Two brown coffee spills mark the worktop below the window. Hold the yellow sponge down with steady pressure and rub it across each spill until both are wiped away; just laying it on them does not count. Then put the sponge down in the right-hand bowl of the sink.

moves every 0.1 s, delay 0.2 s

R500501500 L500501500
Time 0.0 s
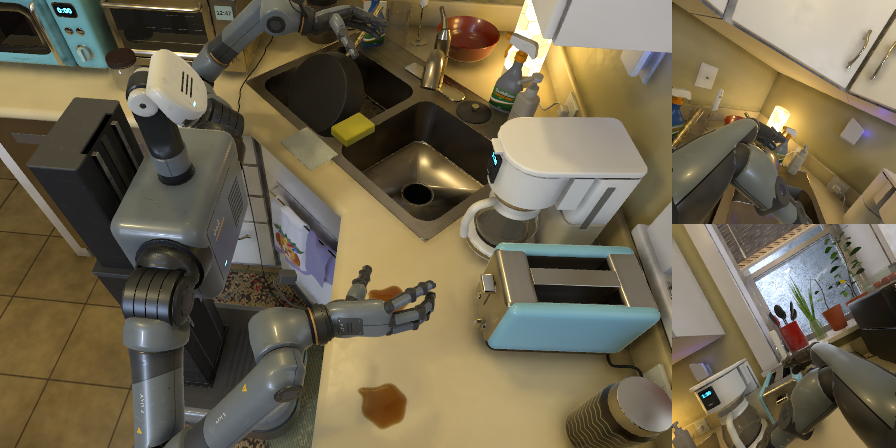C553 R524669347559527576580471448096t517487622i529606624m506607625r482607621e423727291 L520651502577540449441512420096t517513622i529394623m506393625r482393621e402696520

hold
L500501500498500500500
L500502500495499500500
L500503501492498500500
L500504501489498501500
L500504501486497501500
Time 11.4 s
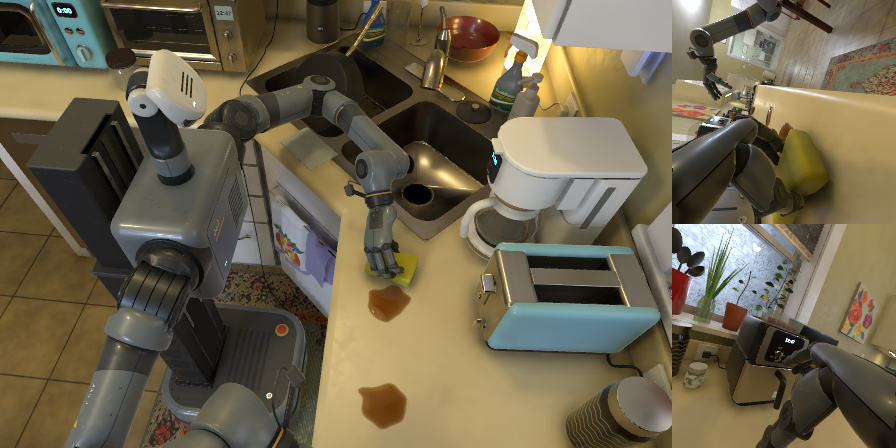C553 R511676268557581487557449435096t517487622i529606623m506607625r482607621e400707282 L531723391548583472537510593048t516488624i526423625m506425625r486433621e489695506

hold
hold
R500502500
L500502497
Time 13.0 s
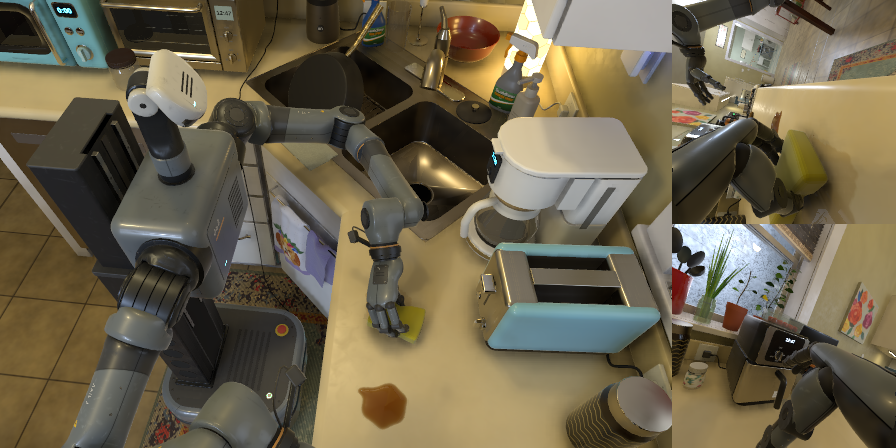C553 R511677268557581487557449435096t517487622i529606623m506607625r482607621e400707282 L531723355546584470541510591048t516489624i526424625m506425625r486433621e507698477

L494503455500506500500
L494502455499505500500
L494502455499505500500
L494503455
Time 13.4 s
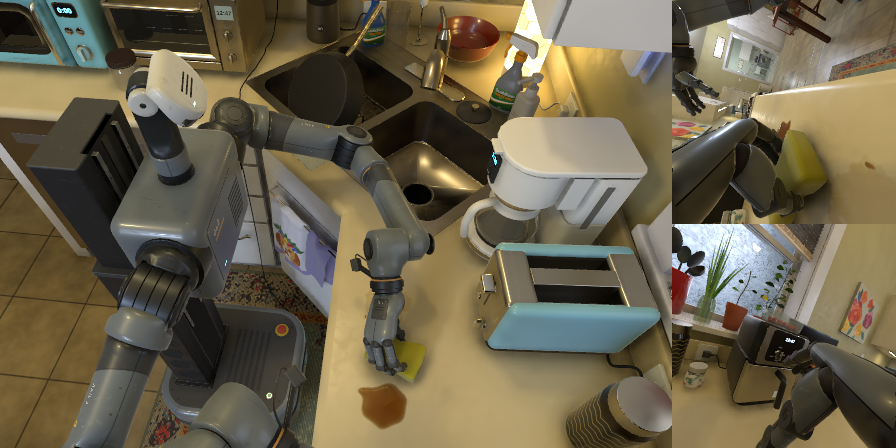C553 R511677268557581487557449435096t517487622i529606623m506607625r482607621e400707282 L528724335543584466548510587048t516489624i526425625m506425625r486433621e510698459

L494502454
L495502454
L495502454
L490502458499500499500
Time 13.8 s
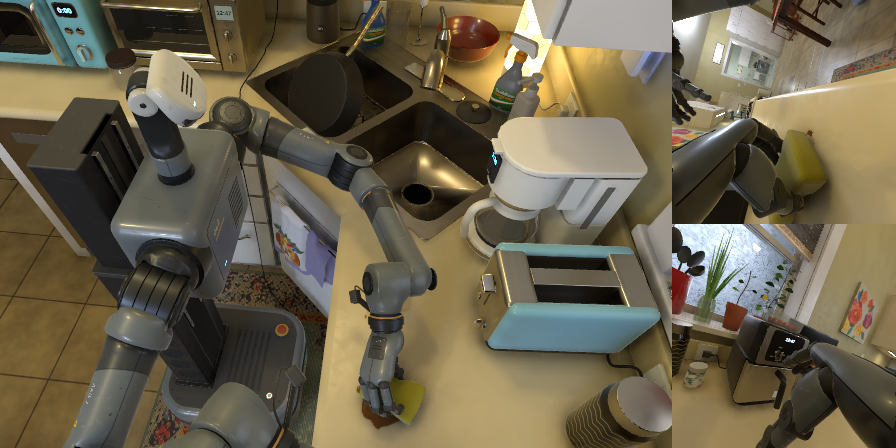C553 R511677268557581487557449435096t517487622i529606623m506607625r482607621e400707282 L525724316542584465551511585048t516489624i526425625m506425625r486433621e509696440

R500501500 L484502462
L478502481
L473502506
L482502529
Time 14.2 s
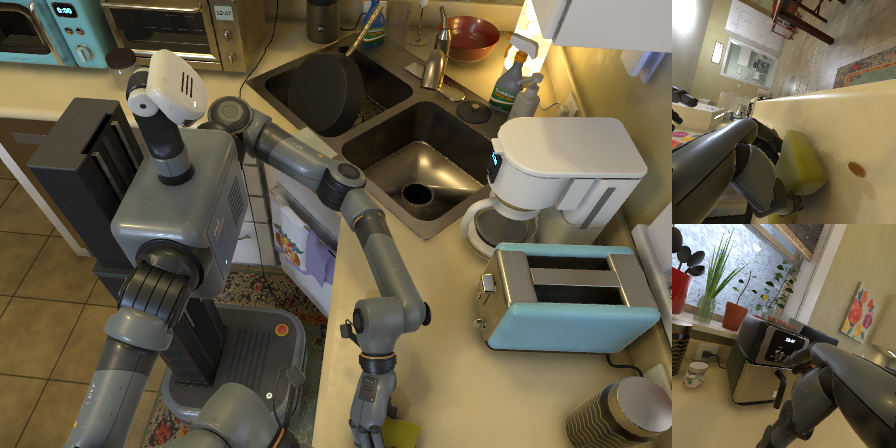C553 R511677268557581487557449435096t517487622i529606623m506607625r482607621e400707282 L519724299542583464551510585048t515489624i526425625m506425625r486433621e504693422

L496502542
L505503547
L508503548
L508503548
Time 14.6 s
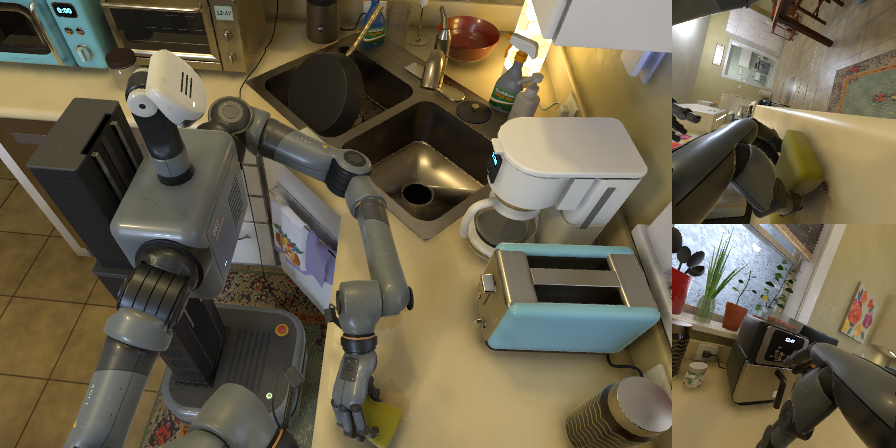C553 R510677268557581487557449435096t517487622i529606623m506607625r482607621e400707282 L513724309543583463551511585048t515488624i526424625m506424625r486433621e508693432

R500501500 L508504548501499501500
L507504548501497501500
L507504548501495501500
L507504548501494500500
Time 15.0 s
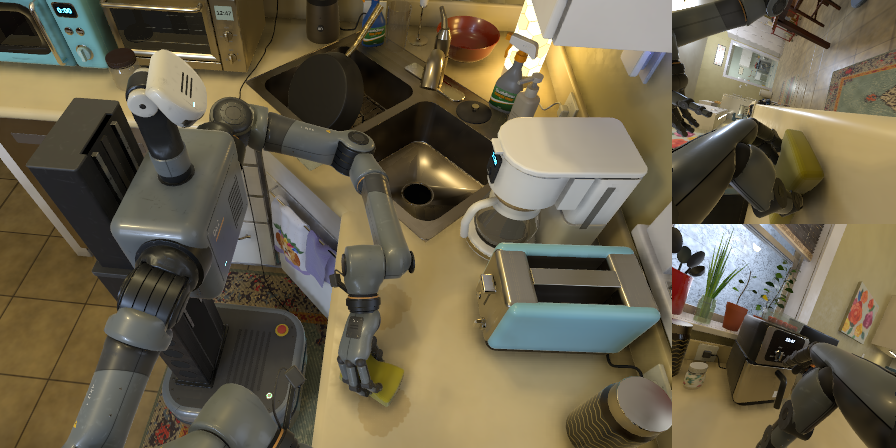C553 R511677268557581487557449435096t517487622i529606623m506607625r482607621e400707282 L516724331543583464550512586048t515488624i526423625m506424625r486433621e511696451

L507503548501493500500
L507503548501494501500
L507504548501496501500
L507504548
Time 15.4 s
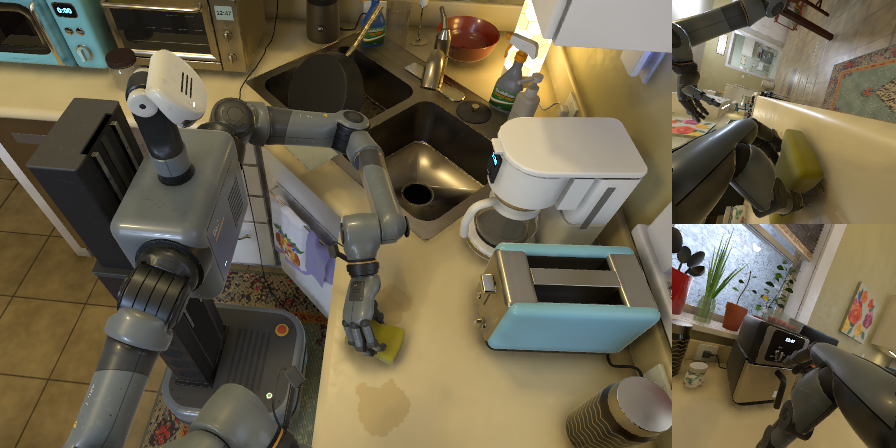C553 R511677268557581487557449435096t517487622i529606623m506607625r482607621e400707282 L519724350546583468543512590048t515488624i526423625m506424625r486433621e509696471

L508504549
L508504549
L507504549
L507504548
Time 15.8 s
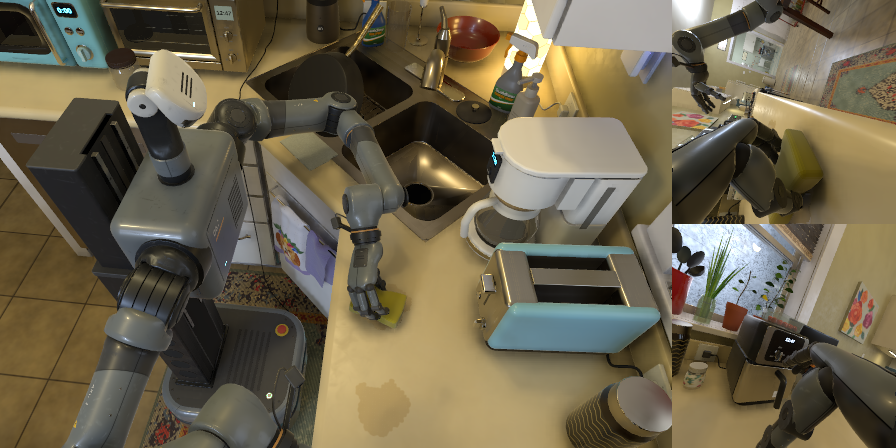C553 R511677268557581487557449435096t517487622i529606623m506607625r482607621e400707282 L522724370546583469541512591048t516488624i526423625m506424625r486433621e502696489

L507504545
L505504537
L503504526
L503504515
